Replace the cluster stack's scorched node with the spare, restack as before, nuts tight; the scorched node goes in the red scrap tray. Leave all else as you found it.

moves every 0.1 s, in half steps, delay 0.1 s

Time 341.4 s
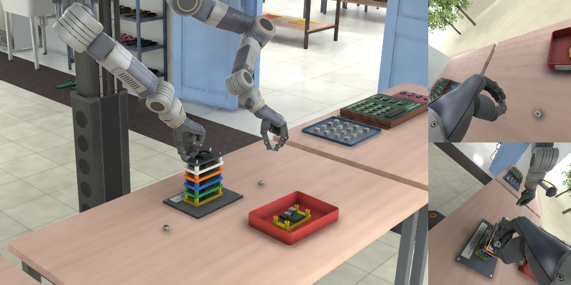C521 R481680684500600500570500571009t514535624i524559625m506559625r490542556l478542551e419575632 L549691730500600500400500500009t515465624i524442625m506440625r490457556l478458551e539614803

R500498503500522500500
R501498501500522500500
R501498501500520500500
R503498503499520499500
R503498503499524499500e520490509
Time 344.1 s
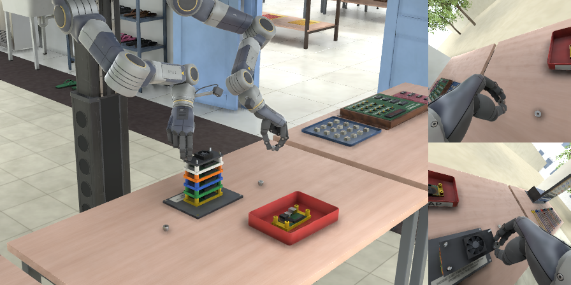C521 R481680684500600499496499400013t509533624i524561625m506559624r490542556l478542551e444610649 L549691730500600499400500501009t515465624i524442625m506440625r490457556l478458551e539614803

R497482500t505494500i500503500m500505501r500499504l501498505
R496464498500498500500t503497500r500497504l500499504
R493458487500482500500i500501500r500499505l500499502 L486492491
R489462474500462500500t501501500r500499505l500500502e473444460 L474482481
R484478454500436500500r500501503e445426445 L454472466500498500500
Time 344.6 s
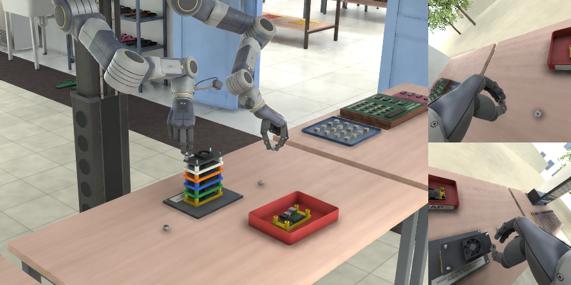C521 R481675684500600500498500400024t514527624i524566625m506565625r490540561l478540555e442606646 L549691730500600500400500500009t515465624i524442625m506440625r490457556l478458551e539614802

R479494440500414500500r500500502e410406432 L439462453500496500500
R476510437500404500500m501501500l500500502e388402438 L429458446500496500500
R474524441500400500500r500500501e367424453 L426454443501496499500
R478534449500400500500r500500501e365450472 L428456445501496499500
R483542456500402500500l501500501 L430458448500496500500
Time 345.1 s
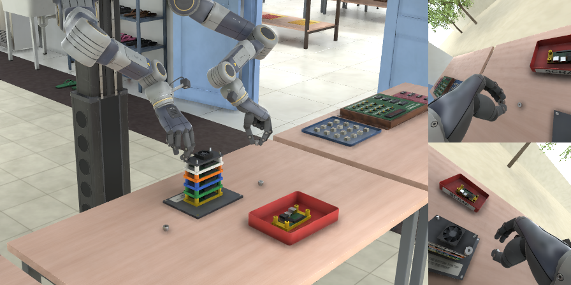C521 R476674668500600500572500430024t515528624i524566625m507566625r490540565l478540558e418584632 L532681717500600500400500497009t515465624i524442625m506440625r490457556l478458551e539620786

R485548459500404500500 L433462450499494501500
R487554460501402499500 L433468448500494500500e477514406
R488558459501400499500l500499501 L435476449500496500500e478500405
R487560457500398500500 L440486452500498500500e484480411
R487560457500398500500 L450500462500498500500e489470425
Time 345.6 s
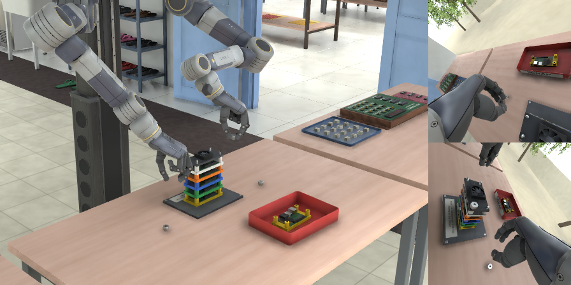C521 R472687657500600500599500516024t515528624i524566625m507566625r490540566l479539559e401577630 L514671702500600500400500493009t515465624i524442625m506440625r490457556l478458551e534624761

R488560462501398499500e520582503 L464514474e491472445
R488554467500406500500e520598509 L479524487499498501500e494486470
R486546471500420503500e525594515 L492526497e496498490
R488536479500438503500e531576518 L499520501
R490524487500456503500e534550515 L501508504
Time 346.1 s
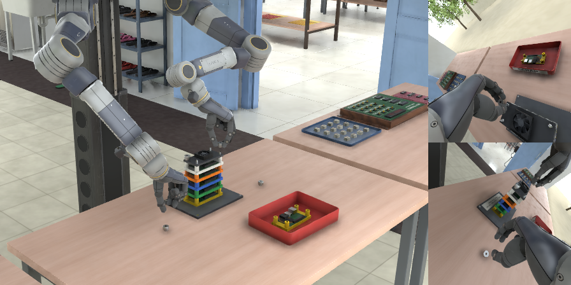C521 R469702646501600499554500584024t515528624i524566625m507566625r490540566l478539560e406598632 L505674695500600500400500491009t515465624i524442625m506440625r490457556l478458551e531619748

R496512493500474500500
R499504499500490500500
hold
hold
hold
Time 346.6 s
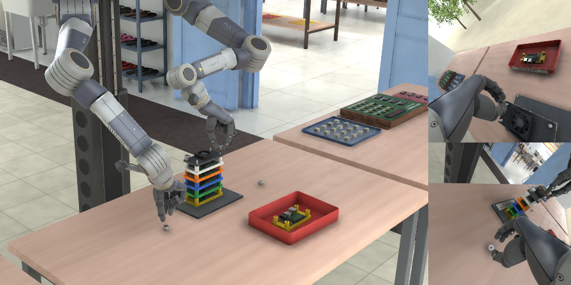C521 R467707643500600500528500596024t515528624i524566625m507566625r490540566l478539560e410604634 L505676695500600500400500491009t515465624i524442625m506440625r490457556l478458551e531620749

hold
R503496506
L501500504
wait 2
L499498501
hold
R499508501 L499502501
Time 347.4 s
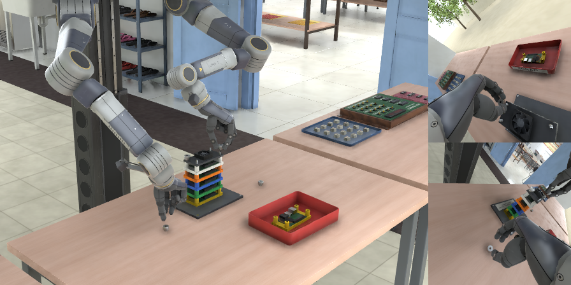C521 R468707643500600500528500596024t515528624i524566625m507566625r490540566l478539560e411604634 L506676696500600500400500491009t515465624i524442625m506440625r490457556l478458551e531620749

R499520499 L496504498
R499530501 L496506498
R499536501 L500506500
R499532501 L500504503
R500520503 L500502503
